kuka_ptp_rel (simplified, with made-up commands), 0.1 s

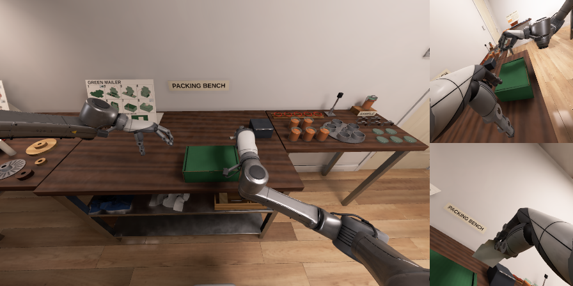R joints 28 34 -53 113 -49 -65 83, 659 -115 966, 85 0 -52, 52 0 85, 0, tips 17 42 134, 25 53 136, 7 55 134, -11 51 131. L joints 89 74 -115 94 -10 36 96, 613 225 949, -7 -23 -97, -38 91 -19, 104, tips 9 10 133, 25 -109 136, 7 -112 136, -11 -113 132. Torso joints 679. Base. Camera 140 -1 1386, 75 -2 -66, -3 -100 0

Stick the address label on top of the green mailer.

R: PTP_REL {A1 0.13, A2 -2.70, A3 -1.66, A4 -0.25, A5 -2.25, A6 -2.21, A7 -0.89}
L: PTP_REL {A1 1.94, A2 -2.71, A3 -1.31, A4 -2.11, A5 -1.90, A6 1.61, A7 0.27}
SET_torso({t1 -0.9})
